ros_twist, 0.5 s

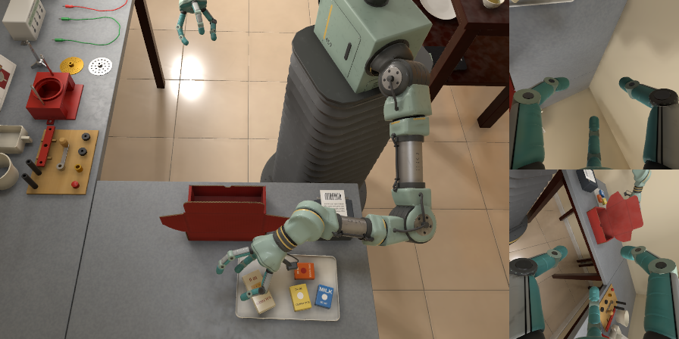R 434 -278 274, 11 87 -47, 87 14 48, 89, tips 0 -53 147, 45 26 147, -45 26 147. L 612 470 214, 83 12 -55, -11 99 4, 83, tips 0 50 147, 43 -25 146, -43 -25 146. Base. Camera 697 699 1236, -21 -42 -88, -92 39 4

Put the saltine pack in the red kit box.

right_twist: {linear: {x: 0.000, y: 0.000, z: 0.000}, angular: {x: 0.00, y: 0.00, z: 0.00}}
right_gripper: {position: 0.089}
right_thumb: {thumb_x: 0.000, thumb_y: 0.000, thumb_z: 0.000}
right_index: {index_x: 0.000, index_y: 0.000, index_z: 0.000}
right_middle: {middle_x: 0.000, middle_y: 0.000, middle_z: 0.000}
left_twist: {linear: {x: -0.045, y: 0.035, z: -0.077}, angular: {x: 0.11, y: 0.66, z: 0.24}}
left_gripper: {position: 0.083}
left_thumb: {thumb_x: 0.000, thumb_y: 0.000, thumb_z: 0.000}
left_index: {index_x: 0.000, index_y: 0.000, index_z: 0.000}
left_middle: {middle_x: 0.000, middle_y: 0.000, middle_z: 0.000}
cmd_vel: {linear: {x: 0.000, y: 0.000}, angular: {z: 0.000}}
